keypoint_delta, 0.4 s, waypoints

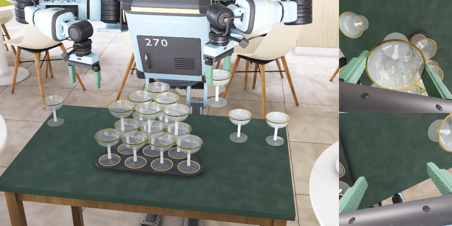R -332 755 1651, 0 100 0, -89 0 47, 106. L 158 638 1435, 1 100 0, -63 1 -77, 89. Base. Camera 960, 0 48 88, 100 1 0

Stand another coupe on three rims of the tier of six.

R394546533489501487506499515 L379478495502499502497501495
